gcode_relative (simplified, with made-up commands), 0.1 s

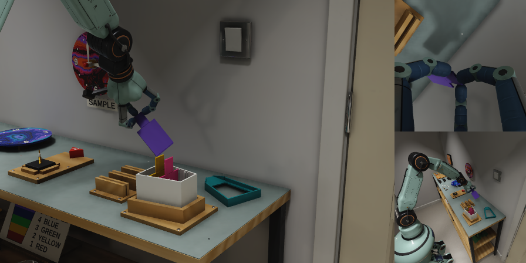R 613 56 161, 57 12 -82, 81 7 58, 17, tips 0 -23 133, 3 2 130, -20 13 133. Base. Camera -447 -603 472, 87 40 -27, 42 -91 -1

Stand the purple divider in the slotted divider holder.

G91 G1 X-2.9 Y1.3 Z1.2 A2.1 B-0.6 C-3.7 S2.7
